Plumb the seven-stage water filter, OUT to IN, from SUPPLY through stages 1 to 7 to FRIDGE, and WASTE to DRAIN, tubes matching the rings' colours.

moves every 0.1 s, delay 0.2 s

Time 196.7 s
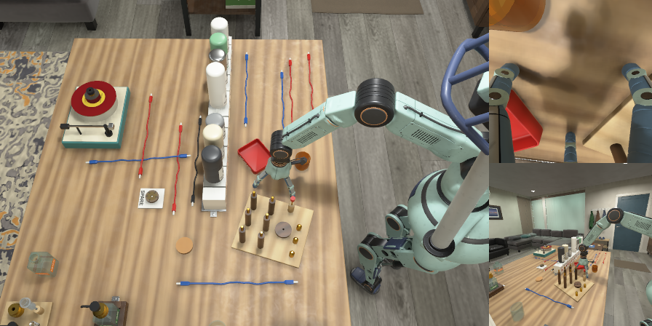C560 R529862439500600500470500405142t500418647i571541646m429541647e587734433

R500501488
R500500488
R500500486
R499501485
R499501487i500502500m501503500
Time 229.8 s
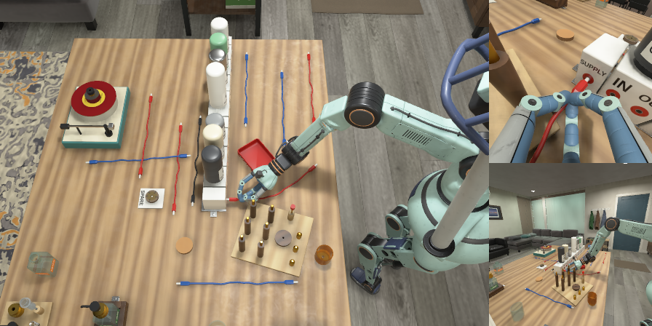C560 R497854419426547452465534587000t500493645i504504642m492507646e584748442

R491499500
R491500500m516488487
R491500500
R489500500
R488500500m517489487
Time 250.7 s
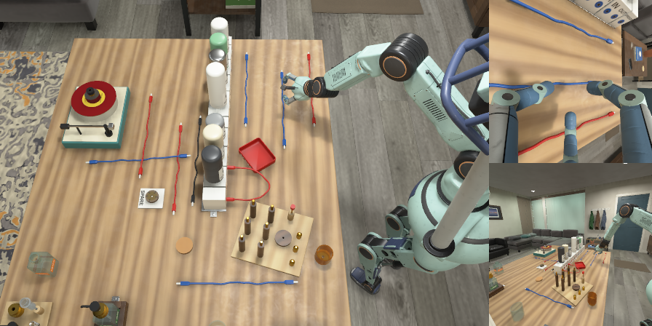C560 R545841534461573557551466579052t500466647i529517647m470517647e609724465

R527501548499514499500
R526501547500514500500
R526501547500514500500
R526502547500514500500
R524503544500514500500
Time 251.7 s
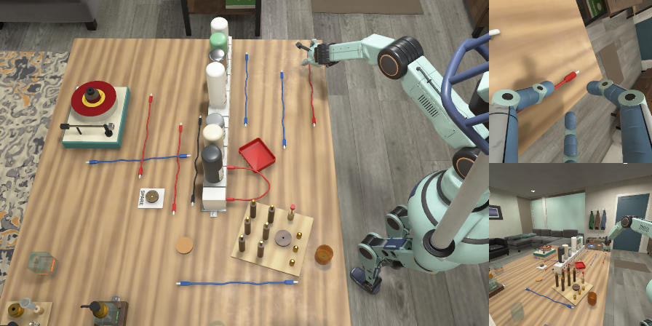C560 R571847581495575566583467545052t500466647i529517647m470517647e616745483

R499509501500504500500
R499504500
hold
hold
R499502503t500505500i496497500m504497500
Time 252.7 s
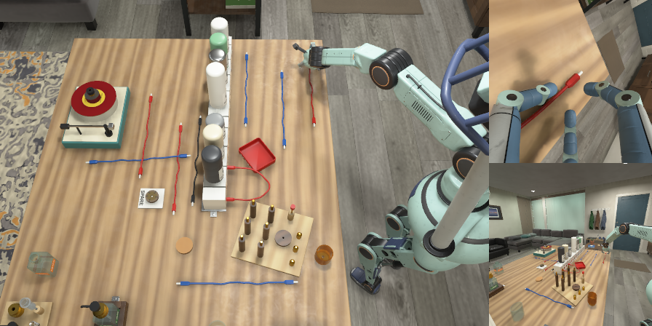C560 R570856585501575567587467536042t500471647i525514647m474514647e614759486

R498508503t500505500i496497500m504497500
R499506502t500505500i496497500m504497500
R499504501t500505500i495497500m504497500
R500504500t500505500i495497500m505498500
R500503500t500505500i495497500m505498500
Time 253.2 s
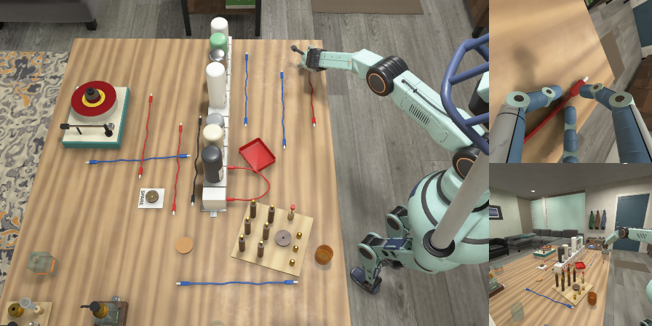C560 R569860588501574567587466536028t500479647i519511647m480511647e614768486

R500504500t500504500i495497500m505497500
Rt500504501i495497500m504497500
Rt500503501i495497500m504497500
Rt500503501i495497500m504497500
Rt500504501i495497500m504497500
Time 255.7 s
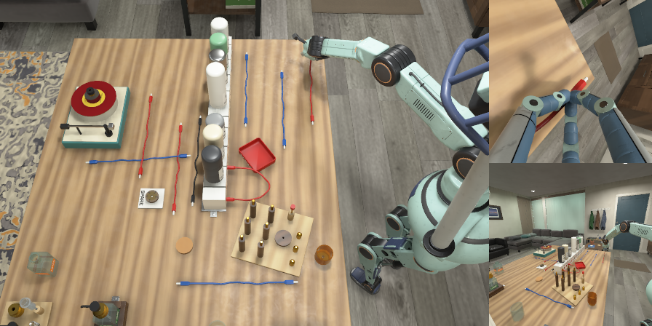C560 R569844588501574567587466535000t500492647i504503646m492505647e614755485

hold
Ri494496494m515490488
Rm516489488
Rm516489487
hold
hold
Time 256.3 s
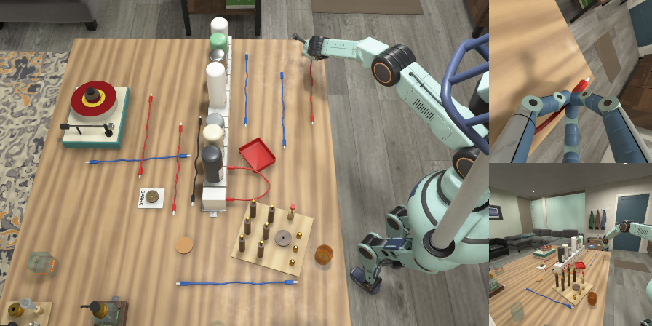C560 R569844588501574567587466535000t500494645i504504643m492507646e614755485

R498496499501499500500
R495489498504498500500
R490478498508496500500
R485469496511495500500
R481460495514494501500
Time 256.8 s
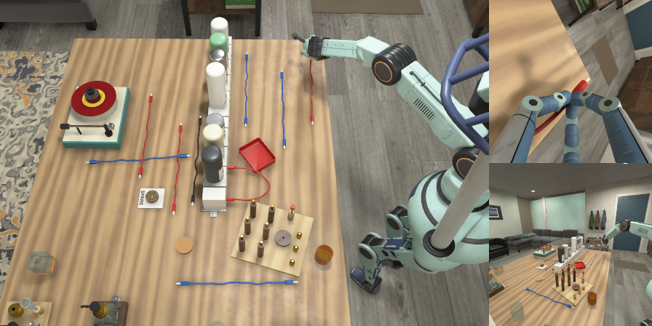C560 R567841587500571570587465536000t500494645i504504643m492507645e614753484

R478454494517492501500
R477452493518492502500
R476452494518492502500
R477453495518492503500
R477453495518492503500
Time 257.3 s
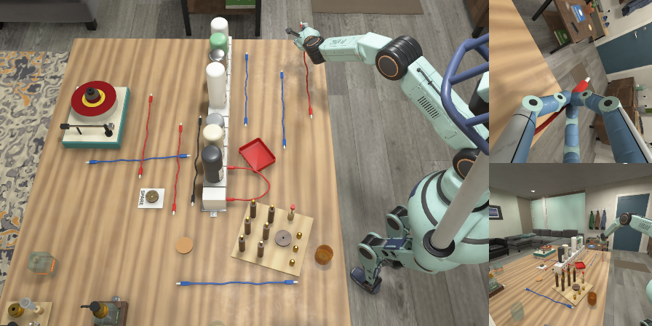C560 R556817585488548587583457536000t500494645i504504643m492507645e612739478

R476452494517491504500
R477454493516491504500
R480460488514489504500
R483470481510487503500
R488480472504484501500
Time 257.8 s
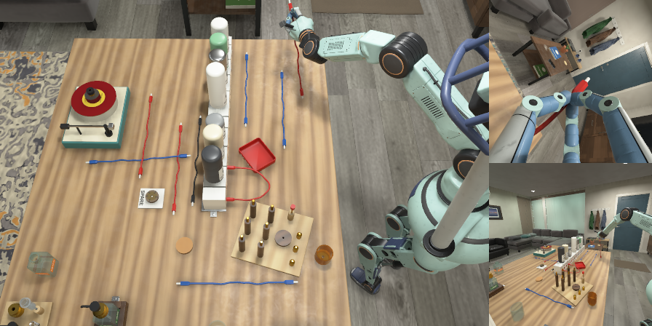C560 R543791582471518594580451534000t500494645i504504643m492507645e612730472

R491490462499480499500
R494498456496478497500
R495503453494476496500
R496505452494476494500
R496505453494476493500
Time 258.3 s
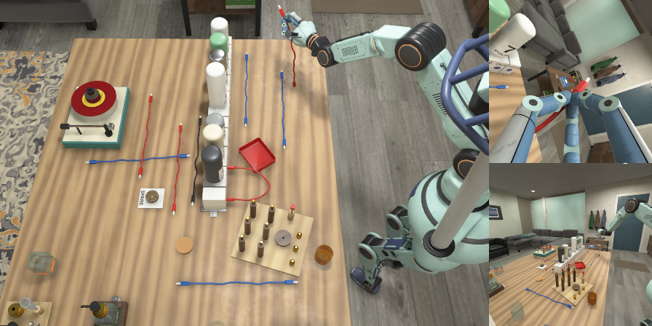C560 R536784562441517579564451559000t500494645i504504643m492507645e618716467

R495505451494475493500
R495505451495475493500
R496505452496475492500
R496504453497476492500
R495504452497475492500
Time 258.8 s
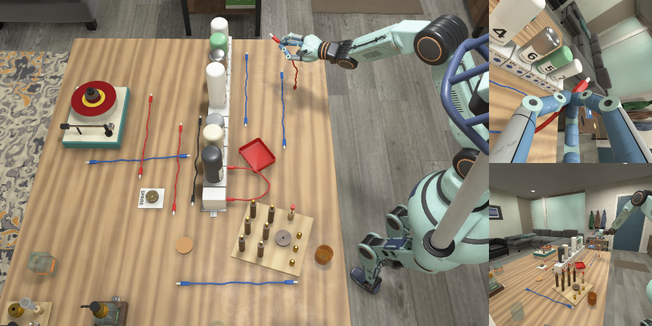C560 R533786534416531544526452584000t500494645i504504643m492507645e626705461

R494504452498475492500
R493505452499475491500
R493504453499476491500
R493504452500475492500
R493504452501475492500
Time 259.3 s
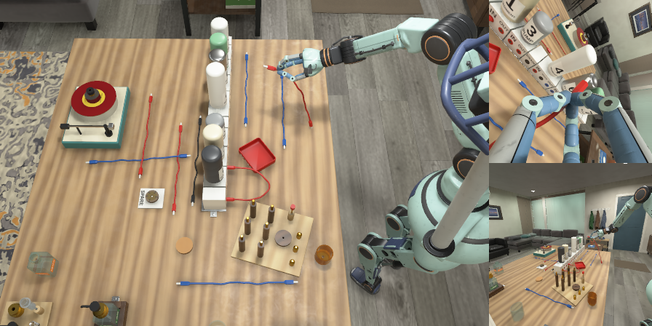C560 R530789507411545503480455587000t500494645i504504643m492507645e629701458

R492504451502475492500
R492503451502475492500
R492504453503476492500
R491505452504476493500
R490508454503480494500
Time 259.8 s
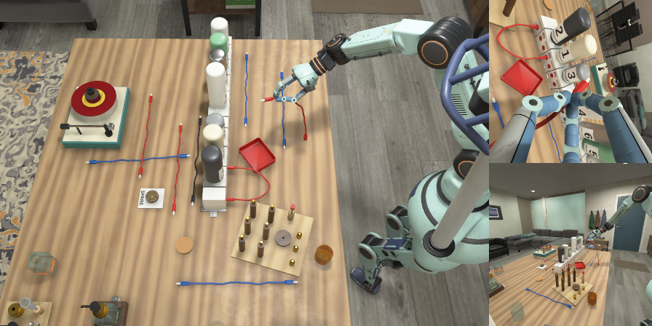C560 R527791479426558467438459567000t500494645i504504643m492507645e626701455

R489514458502487494500
R487523462499496495500
R485532466497505496500
R483539471495512497500
R482543475494517497500
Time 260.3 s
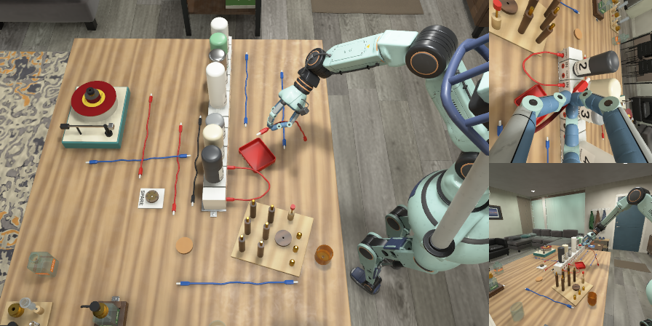C560 R521799456442566453421466550000t500494645i503504643m492507645e617704450

R482546475494519497500
R482545475494519498500
R482545475494519498500
R482546476494520498500
R483544477494519499500
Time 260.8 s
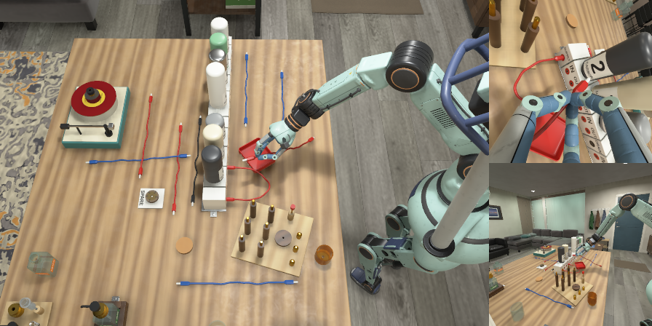C560 R511823442433565465438477575000t500494645i504504643m492507645e606712446

R484541479495516499500
R487537484496512500500
R490533488497509500500
R493525493
R496518496
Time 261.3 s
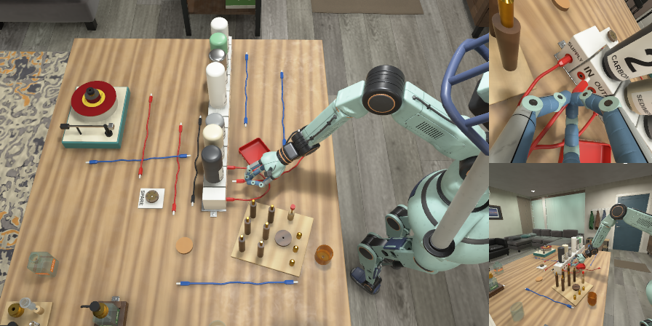C560 R503846431426564479462486591000t500494645i504504643m492507645e592727438

R498513498
R499507499
hold
R500501500
hold
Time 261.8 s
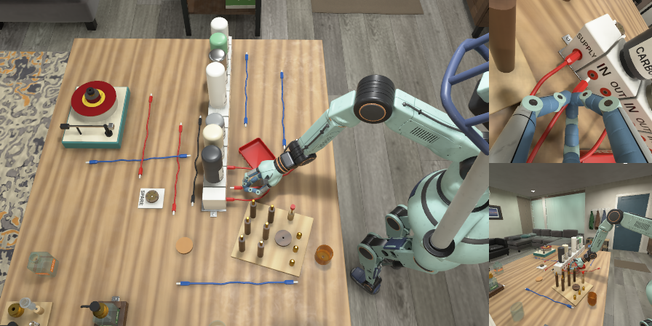C560 R501853429426564480464487592000t500494645i504504643m492507645e587735437

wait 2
R499499500
R498498500
R496498500
R495498500501500499500
R495498501
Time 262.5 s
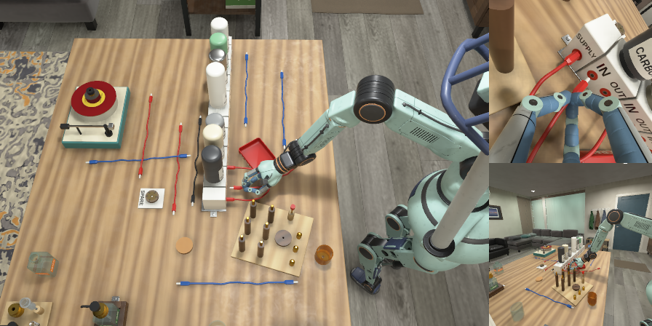C560 R501853429426564480464487592000t500494645i504504643m492507645e587735437

R495499501
R496502501
R496503501
R495503501
R495501501
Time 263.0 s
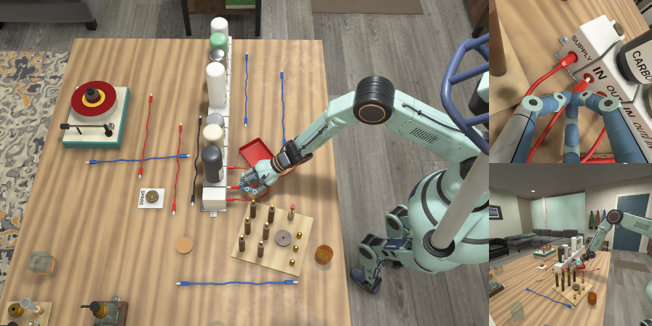C560 R498853430427565481464486592000t500494645i504504643m492507645e587736436

R495499500
R494498500m517488487
R492499500
R491500500500500500500
R491500500
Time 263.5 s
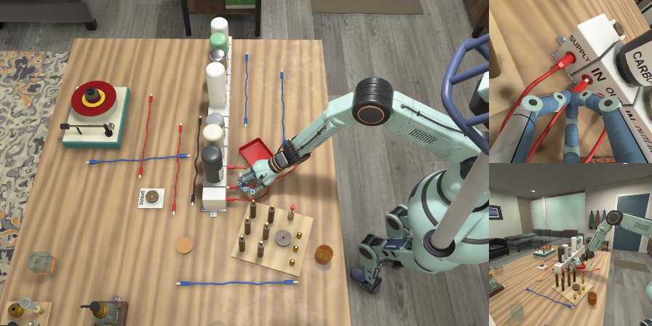C560 R497853430427565481464486592000t500494645i504504643m492507645e586737436

R491499500
R489499500
R488499500
R487499500
R486499500m517489487
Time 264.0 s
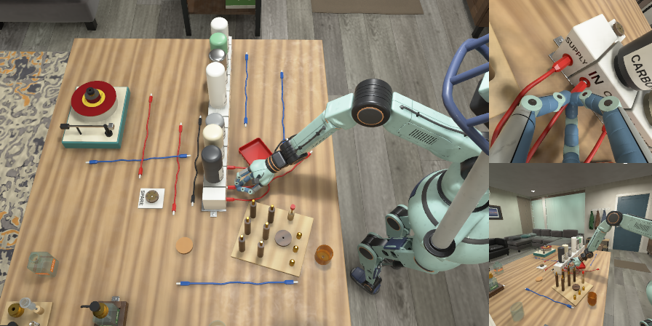C560 R494853430427566481463487592000t500493645i503503642m492507645e586738436

R485499500
R483499500
R485499499m518489486
R483500499
R499502500500500500500i496495497m519490486
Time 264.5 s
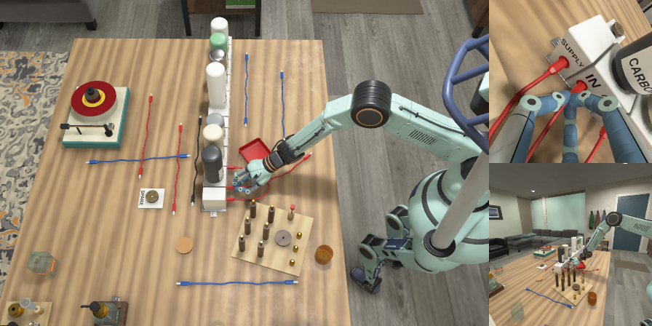C560 R492853430428566481463487592000t500493645i502503641m491505644e585739436

Ri494492495m521491485
Ri495493496
Ri496495497
hold
R497501500
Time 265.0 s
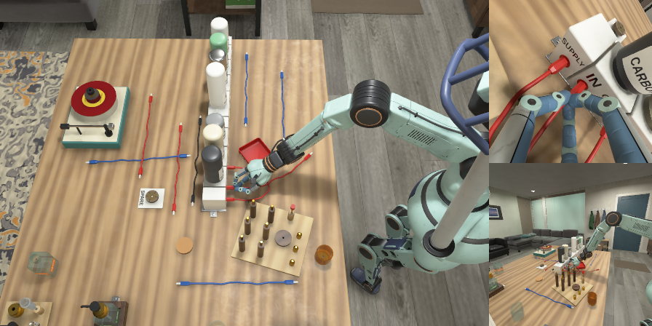C560 R493854430428567481463487592000t500493645i501503641m489503644e585739436

R500501500
R502501499
R502501500
R502501500
R502501500
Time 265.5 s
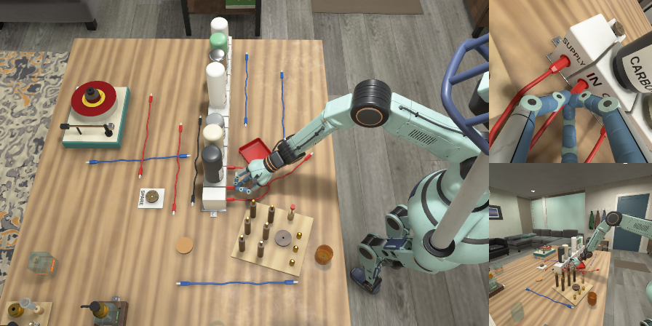C560 R493853430428566481463487592000t500493645i501504641m489504644e586738436

hold
hold
R501501500t500480501i519508505m488510503
R500501500t500468500i528513505m477517503
R500500500t500463499m474519502
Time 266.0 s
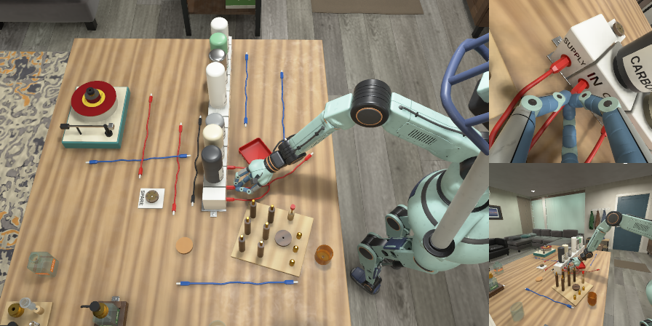C560 R494854430428566481463487592000t500493645i502504641m489504644e586738436

Rt500480500m483511501
R500498501t500498501m496501500
R500496501t500506501m503497500
R502491501500502500500t500506501
R504485502501504500500
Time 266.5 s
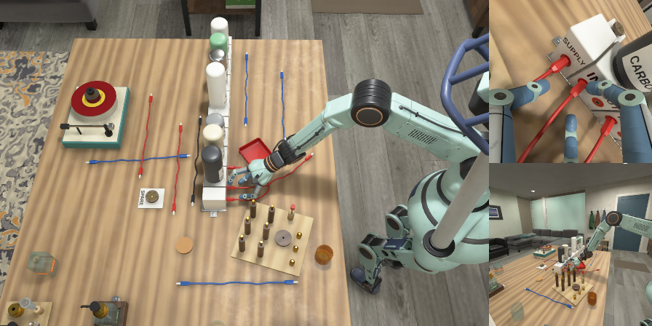C560 R494853430428566481463487592058t500461646i529517646m467519646e586738436

R507478505501509500500
R510473510501515499500
R515475518502520499500
R519480527503523499500
R522490537502525498500
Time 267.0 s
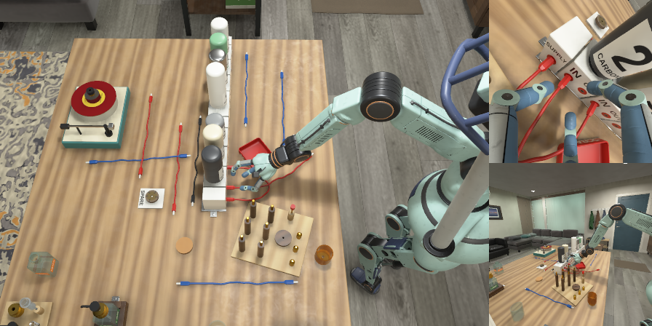C560 R497842434426567494480486597052t500466647i529517646m470517646e590728434

R523498543502526498500
R524500543503526498500
R525500540503527498500
R524500533502526498500
R524500529502526497500
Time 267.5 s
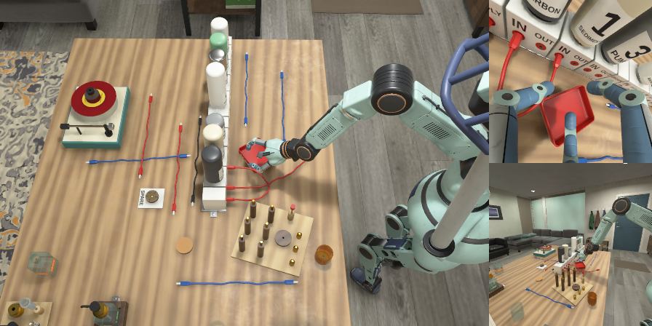C560 R510838456434569530524481595052t500466647i529517646m470517646e595720433

R524500524501526497500
R526500522501527497500
R525500517501526497500
R525500513501527497500
R526500509501527497500
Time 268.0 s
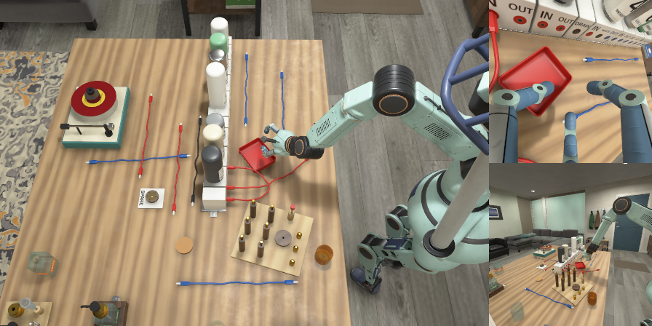C560 R524838470459571558564477573052t500466647i529517646m470517646e595719431

R525500505500526497500
R525500500499526497500
R524500496499526497500
R522500488499526497500
R520501480499526497500
